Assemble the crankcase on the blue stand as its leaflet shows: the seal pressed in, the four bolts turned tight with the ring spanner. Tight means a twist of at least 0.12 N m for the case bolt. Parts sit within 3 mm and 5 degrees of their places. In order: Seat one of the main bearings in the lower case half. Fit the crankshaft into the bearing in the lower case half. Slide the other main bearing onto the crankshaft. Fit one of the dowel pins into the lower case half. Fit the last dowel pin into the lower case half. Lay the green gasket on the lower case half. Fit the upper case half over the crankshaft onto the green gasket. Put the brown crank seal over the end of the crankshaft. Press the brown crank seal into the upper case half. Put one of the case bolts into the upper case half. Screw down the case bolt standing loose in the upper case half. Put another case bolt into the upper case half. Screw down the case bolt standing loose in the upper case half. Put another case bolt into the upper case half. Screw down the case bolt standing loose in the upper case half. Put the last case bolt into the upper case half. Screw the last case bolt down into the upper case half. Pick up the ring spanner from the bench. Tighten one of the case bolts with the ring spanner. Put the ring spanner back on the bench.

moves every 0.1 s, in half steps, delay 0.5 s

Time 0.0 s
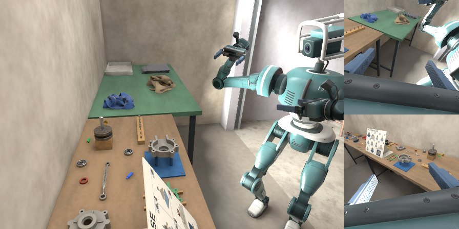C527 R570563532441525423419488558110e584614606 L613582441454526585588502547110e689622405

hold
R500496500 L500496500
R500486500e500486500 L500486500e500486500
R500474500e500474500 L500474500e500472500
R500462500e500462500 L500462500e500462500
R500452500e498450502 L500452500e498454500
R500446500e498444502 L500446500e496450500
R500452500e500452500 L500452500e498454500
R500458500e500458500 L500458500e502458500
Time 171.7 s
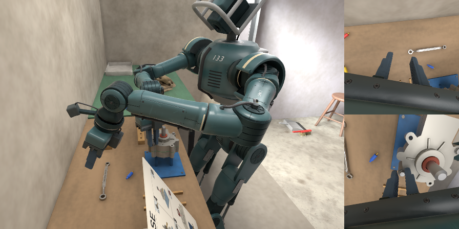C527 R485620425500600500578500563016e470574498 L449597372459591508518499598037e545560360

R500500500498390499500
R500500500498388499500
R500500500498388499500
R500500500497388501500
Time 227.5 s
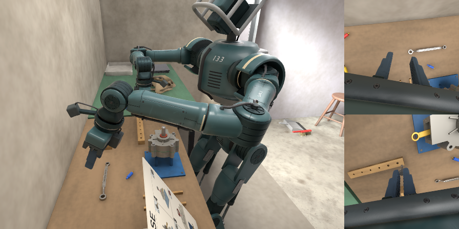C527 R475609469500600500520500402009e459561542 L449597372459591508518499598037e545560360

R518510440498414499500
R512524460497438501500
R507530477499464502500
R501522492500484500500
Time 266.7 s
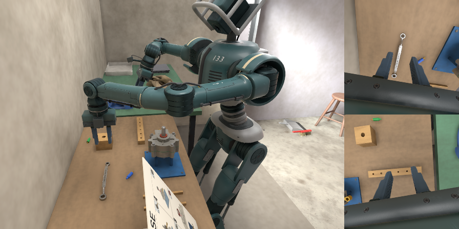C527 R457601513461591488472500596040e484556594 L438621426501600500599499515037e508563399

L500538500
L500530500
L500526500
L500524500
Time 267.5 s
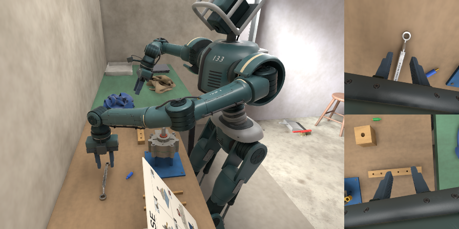C527 R457601513461591489472500596040e484556594 L439644421500600499599500516037e510575399

L500500500500500500462
hold
hold
hold
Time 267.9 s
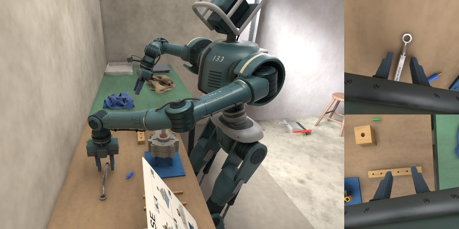C527 R457601513461591489472500596040e484556594 L439647421500600499599500516037e509577401

hold
hold
hold
hold
L500476500
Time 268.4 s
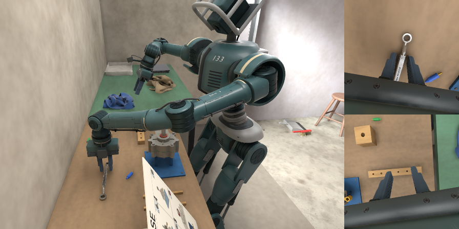C527 R457601513461591489472500596040e484556594 L439647421500600499599500516020e510577400

L503450499500498500500
R500500500 L519432497502490501500
L540428497504480501500
L559436493506472502500
L570450492506466502500
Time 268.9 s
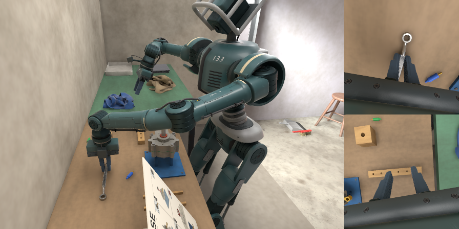C527 R457601513461591489472500596040e484556594 L439647421500600499599500516011e509577400

L575456491506464502500
L574456493506462502500
L574458493506462502500
L575458491508462501500
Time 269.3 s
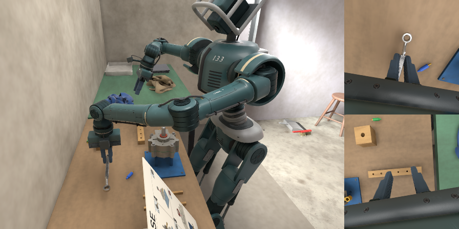C527 R457601513461591488472500596040e484556594 L443635421499600501597501523011e512571392

L573458491508464501500
L573460491506464502500
L572468492504462501500
L573478495503462499500
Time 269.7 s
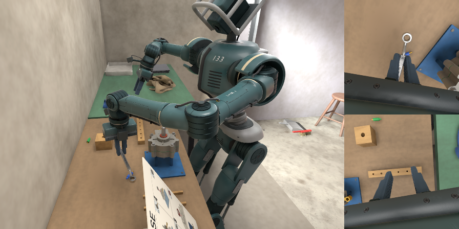C527 R457601513461591488472500596040e484556594 L458625419495600504588502547011e523567376

L577490496503462499500
L577498496500464500500e554494472
L560506496500472500500e539494483
L536510497501480498500
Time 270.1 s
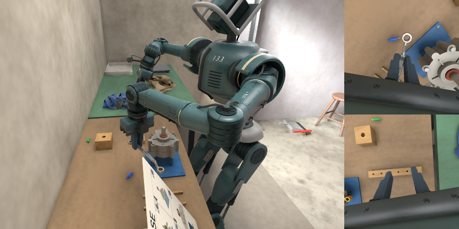C527 R457601513461591488472500596040e484556594 L473616417492599507572501569011e536565365

L516508498501490498500
hold
hold
hold
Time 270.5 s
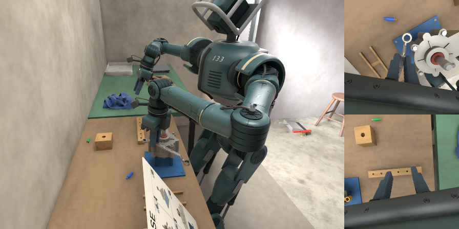C527 R457601513461591488472500596040e484556594 L489614416489599506551500586011e547564359

L505502509499498497500
L511504515
L511506520
L508506518
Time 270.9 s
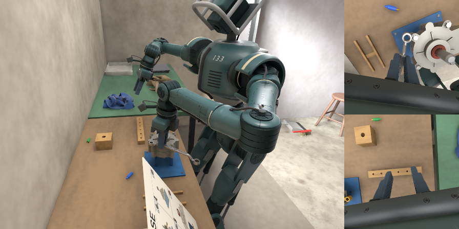C527 R457601513461591489472500596040e484556594 L494615416489599505543500590011e551563357

L506508513
L503508508
hold
L499506502
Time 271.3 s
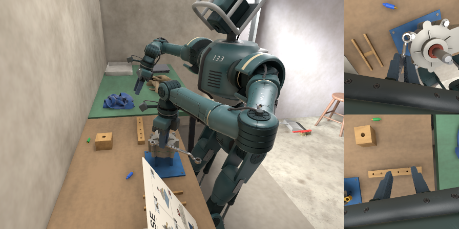C527 R457601513461591489472500596040e484556594 L496616418490599505542500591011e550564358

hold
L500504500
hold
hold
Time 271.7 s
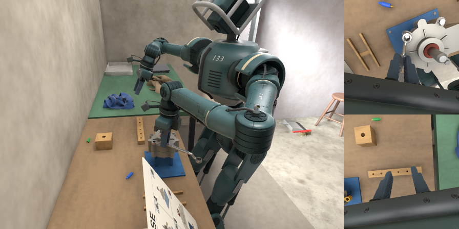C527 R457601513461591489472500596040e484556594 L497617420489599505542500591011e549565358

L499502502
L497502501
L497502503
L498502506
L499500504
L497500501502500501500
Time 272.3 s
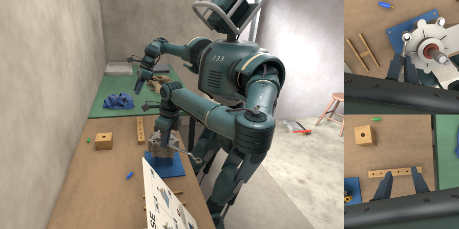C527 R457601513461591489472500596040e484556594 L496617420489599505542500591011e549565358

L496500499
hold
hold
L497500501
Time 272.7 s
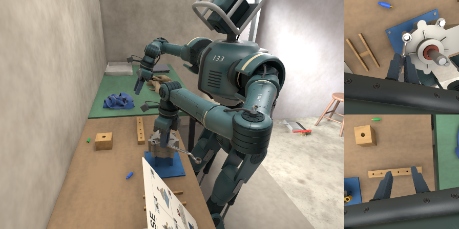C527 R457601513461591489472500596040e484556594 L496617421490599504541500591011e548565359

L499500502
hold
hold
L500498500497500492500
L500496500493502486500
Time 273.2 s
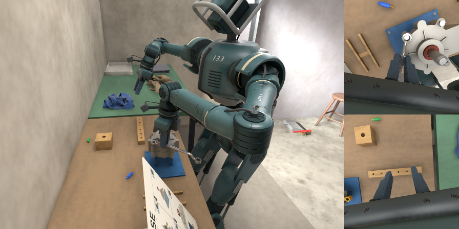C527 R457601513461591489472500596040e484556594 L496618421490599505542500591011e548565359

L498496499493504484500
L499496497494510487500
L496496494497520492500
L495498491499528497500
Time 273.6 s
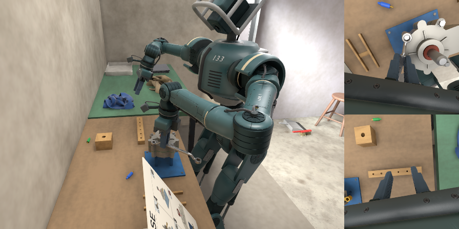C527 R457601513461591489472500596040e484556594 L496618421490599505541500591011e548565359

L493500491500534500500
L491500490500536500500
L491500490500534500500
L490500492500534500500
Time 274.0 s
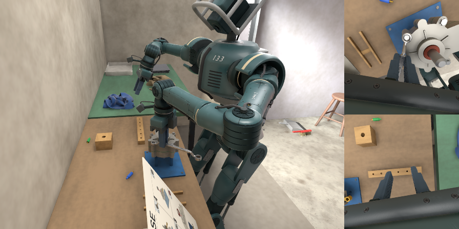C527 R457601513461591489472500596040e484556594 L496617420500600500546500589011e543564361

L490500492500534500500
L491500494500532500500
L495500496499522502500
L498500499
